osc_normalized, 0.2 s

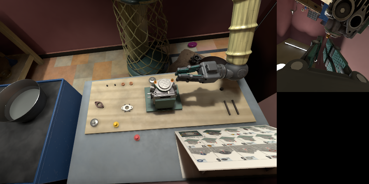R 662 -507 197, -70 -71 5, 70 -70 -15, 16. Camera 785 -843 670, -39 29 -87, 74 67 -10

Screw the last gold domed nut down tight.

[-0.034, 0.027, 0.013, 0.367, -0.051, 0.035, 0.72]
